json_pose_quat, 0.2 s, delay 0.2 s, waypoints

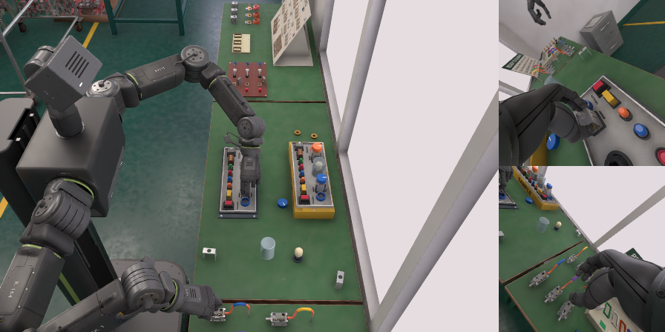R 389 -366 191, 0 0 -100, 97 25 0, 28, tips 12 19 104, 20 59 106, 5 60 105, -8 34 55, -18 33 50. L 484 106 45, 0 0 -100, 3 100 0, 23, tips 13 -21 104, 20 -57 105, 6 -56 105, -8 -35 47, -18 -35 43. Base. Camera 494 -762 1090, 0 68 -74, 100 1 1
{"right": {"position": [0.389, -0.366, 0.191], "rotation": [0.002, -0.614, -0.789, -0.001], "gripper": 0.028, "thumb": [0.012, 0.019, 0.104], "index": [0.020, 0.059, 0.106], "middle": [0.005, 0.060, 0.105], "ring": [-0.008, 0.034, 0.055], "little": [-0.018, 0.033, 0.050]}, "left": {"position": [0.484, 0.106, 0.045], "rotation": [0.001, -0.016, -1.000, 0.001], "gripper": 0.023, "thumb": [0.013, -0.021, 0.104], "index": [0.020, -0.057, 0.105], "middle": [0.006, -0.056, 0.105], "ring": [-0.008, -0.035, 0.047], "little": [-0.018, -0.035, 0.043]}, "base": [0.000, 0.000, 0.000]}

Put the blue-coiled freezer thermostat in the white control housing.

{"right": {"rotation": [0.003, -0.611, -0.791, 0.000], "gripper": 0.029, "thumb": [0.012, 0.018, 0.105], "middle": [0.005, 0.059, 0.105]}, "left": {"position": [0.484, 0.106, 0.043], "rotation": [0.000, -0.011, -1.000, 0.001], "gripper": 0.028, "thumb": [0.013, -0.018, 0.104], "index": [0.020, -0.060, 0.105], "middle": [0.006, -0.059, 0.105], "ring": [-0.009, -0.035, 0.047], "little": [-0.018, -0.034, 0.044]}, "base": [0.000, 0.001, 0.001]}
